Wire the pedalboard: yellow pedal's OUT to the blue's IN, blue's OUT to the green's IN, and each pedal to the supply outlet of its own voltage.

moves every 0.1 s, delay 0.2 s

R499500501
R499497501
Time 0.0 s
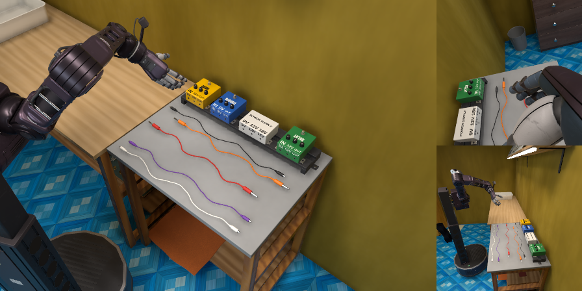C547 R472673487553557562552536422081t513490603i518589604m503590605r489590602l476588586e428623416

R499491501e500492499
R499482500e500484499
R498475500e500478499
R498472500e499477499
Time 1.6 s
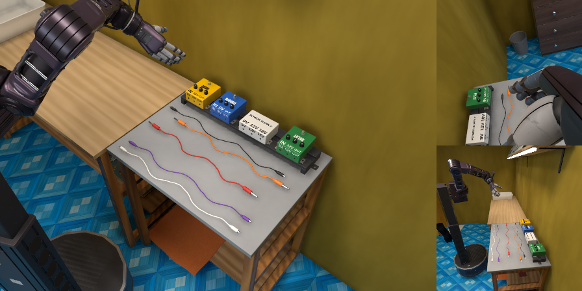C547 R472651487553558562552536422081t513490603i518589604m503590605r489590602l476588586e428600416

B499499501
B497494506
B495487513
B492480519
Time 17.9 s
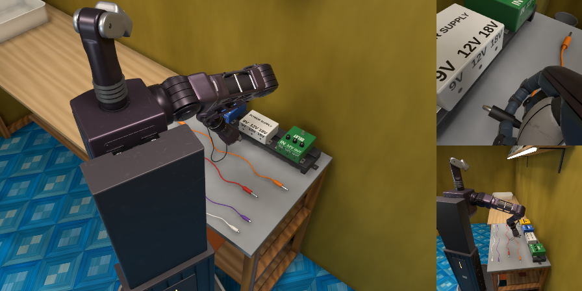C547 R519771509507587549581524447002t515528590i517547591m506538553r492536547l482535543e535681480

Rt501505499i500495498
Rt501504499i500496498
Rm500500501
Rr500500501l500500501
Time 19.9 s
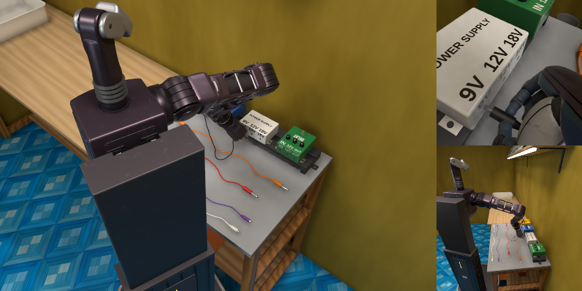C547 R526771514507587548580524445002t515528590i515548592m506538554r492536548l481535544e536678480

R501499504499504501500t502513493i503487492m500500499l501500499
R502499505500504501500t502515492i503484490
R502499507t502517490i502482486l500500499
R502499507t503519488i504481485
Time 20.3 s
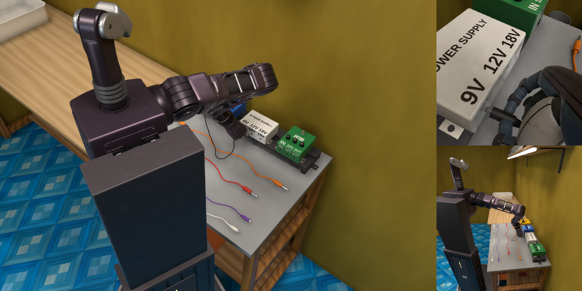C547 R526770515508588546576524440001t515529590i516548592m506538553r492536548l482535543e536678480

R503499507t504521486i505479483
R503499508t504522486i505478482
R503499509i506478482
hold
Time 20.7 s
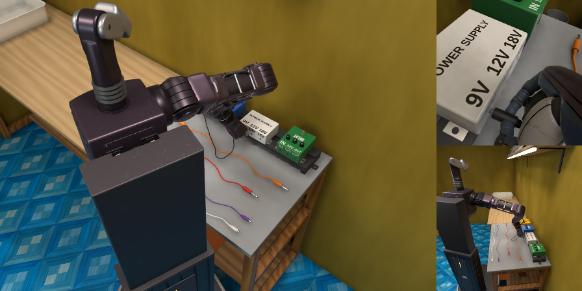C547 R527770516509588546575525439001t514530589i515548592m506538553r492536547l481535543e536678480

hold
hold
R502501508500500499500
R501502506
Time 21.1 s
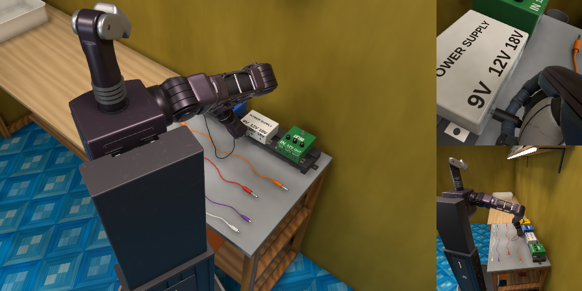C547 R527770517509588546575525439000t513530590i515549592m506538553r492536547l481535543e536678480

R500502505
R500503505
hold
hold
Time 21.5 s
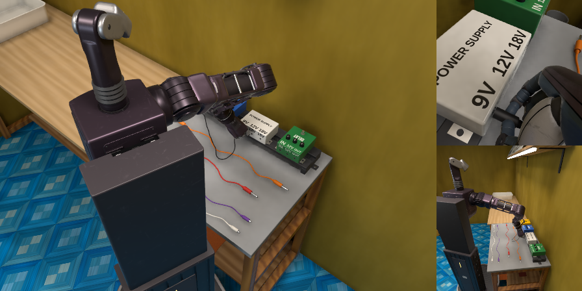C547 R527771517510588546575524438000t513530589i515548592m506538553r492536547l481535543e535679481

hold
R499501501
R498500498
R498500497
R498500498500500500500
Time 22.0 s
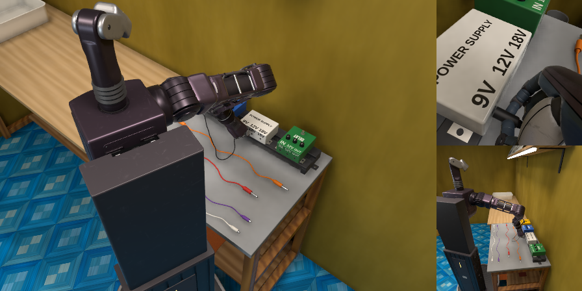C547 R527771517510588546575524438000t514530590i515548592m506538553r492536547l481535543e535679480

Rt503519487i505480485
Rt502516490i504483488m500500499r500501499
Rt501511493i503487492l500501499
Rt500506497i501493497r500500499
